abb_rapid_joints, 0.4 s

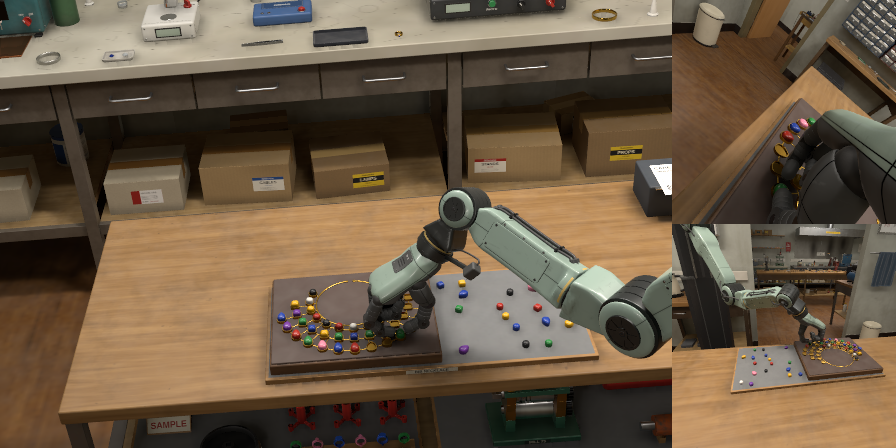R joints -22 32 73 29 -82 -52, 640 339 48, 0 0 -100, 26 97 0, 4, tips 22 40 129, 24 73 131, 8 53 86, -13 48 78. Torso joints 699. Camera -637 890 1216, 78 -28 -56, -38 -92 -7
MoveAbsJ [-21.5,31.9,72.7,29.1,-81.5,-51.8], vmax, fine, tool0;
g_MoveTo 3.8;
Set_thumb [22.3,40.0,128.9];
Set_index [24.1,72.8,131.0];
Set_middle [8.4,53.0,86.4];
Set_ring [-13.4,48.4,78.1];
Set_torso [699.1];

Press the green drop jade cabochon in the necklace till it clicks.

MoveAbsJ [-21.2,32.6,72.2,29.2,-81.9,-52.0], vmax, fine, tool0;
g_MoveTo 0.0;
Set_thumb [22.3,46.5,128.9];
Set_index [25.4,64.5,131.1];
Set_middle [8.3,52.7,89.0];
Set_ring [-13.4,48.5,79.9];
